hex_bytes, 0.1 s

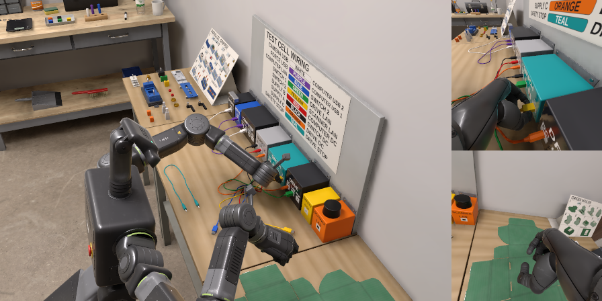R 141 941 798, 4 97 25, 99 0 -16, 8, tips 18 30 107, 18 64 108, 7 43 74, -10 41 66, -22 39 60. L 213 1132 1344, 55 80 25, 39 3 -92, 3, tips 11 -39 123, 15 -67 127, 6 -46 62, -11 -43 56, -23 -42 51. Base. Camera 1183, 0 59 81, 100 0 0

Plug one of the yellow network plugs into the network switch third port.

800800800800800800E98800800800800800800800800800800800800800800800800800800800800800F47800817801800800800800800800800800800800800800800800800
